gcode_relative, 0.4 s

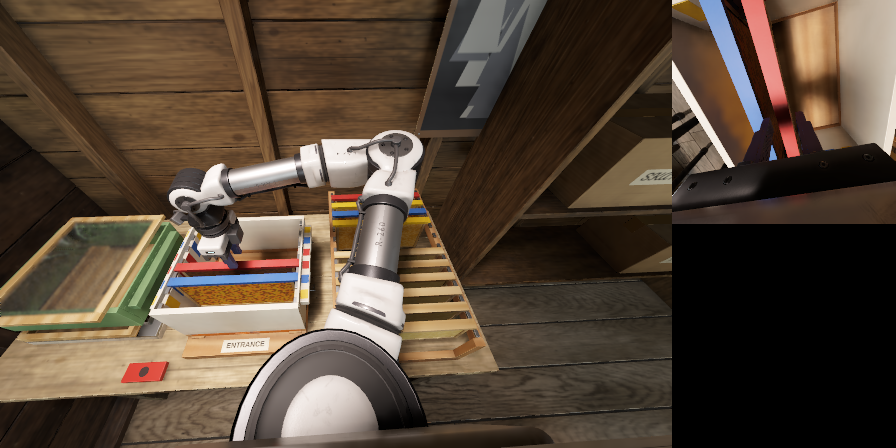R 576 240 239, 0 0 -100, 100 -1 0, 32. Base. Camera 248 -4 732, 65 -4 -76, -5 -100 0

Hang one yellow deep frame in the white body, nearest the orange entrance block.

G91 G1 X30.5 Y-57.6 Z22.7
